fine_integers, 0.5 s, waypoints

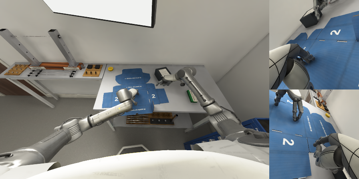R 611 -327 842, 0 0 -100, 57 82 0, 0, tips 27 86 101, 31 119 131, 6 43 69, -10 40 64. L 544 -52 796, 3 -1 -100, -82 57 -3, 104, tips 9 11 132, 25 -111 135, 7 -112 135, -11 -113 131. Base. Head -6 53. Camera 125 -10 1489, 60 -6 -80, -11 -99 0
61101,-32736,84245,-9395,-29960,-30,0,2743,8619,10111,3127,11871,13120,576,4333,6918,-1028,4014,6380,54416,-5171,79596,-14484,27582,-373,10370,866,1115,13205,2482,-11123,13525,664,-11246,13513,-1137,-11320,13131,0,0,0,-1089,9234

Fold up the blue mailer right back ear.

64055,-33770,78795,-9449,-30027,18,0,2761,8489,10239,3133,11865,13124,615,4378,6881,-1030,4016,6372,54076,-4889,78102,-14652,27775,109,9203,947,554,13372,2492,-11245,13485,565,-9548,13712,-1137,-11319,13131,-6,1,-2,-1094,9233
